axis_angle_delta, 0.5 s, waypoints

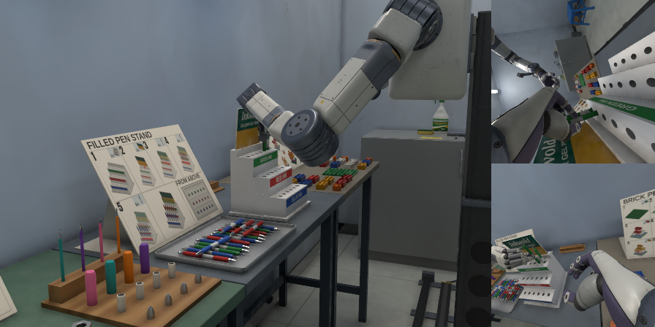R 389 -250 1072, 5 82 -57, 99 -11 -8, 30, tips 15 24 124, 24 69 126, 7 69 125, -10 40 66, -22 39 60. L 511 -24 1050, 62 -60 -51, 71 71 2, 2, tips 15 -34 125, 16 -57 126, 7 -44 72, -9 -40 64, -21 -39 58. Base. Camera -65 1373 1221, 41 -89 -17, -91 -42 -1

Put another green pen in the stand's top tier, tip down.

right position: 0.0 0.0 0.0; gripper: 3.1; thumb: 0.0 -0.1 0.1; middle: 0.0 0.0 0.0; ring: 0.0 0.0 0.0; little: 0.0 0.0 0.0
left position: 0.1 0.0 -2.8; rotation: 0.78 0.63 -0.01 1.1; gripper: 0.4; thumb: 0.0 0.2 0.0; index: 0.0 -0.2 0.0; middle: 0.0 0.0 -0.1; ring: 0.0 0.0 0.0; little: -0.1 0.0 -0.1
base: 0.0 0.0 0.0
